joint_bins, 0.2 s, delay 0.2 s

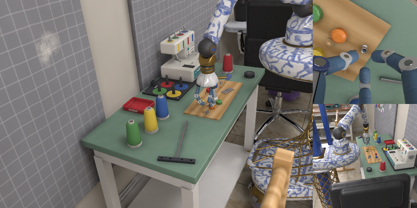R joints -46 55 11 93 -17 34 -23, 352 410 811, 0 0 -100, -1 100 0, 23, tips 0 -19 146, 17 10 146, -17 10 147. Torso joints 585. Base. Camera -97 1457 1470, 49 -71 -50, -85 -52 -10

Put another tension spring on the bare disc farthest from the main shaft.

127 136 127 124 127 124 128 40 128 128 128 128 128 128 128 128 128 128 128 128 128
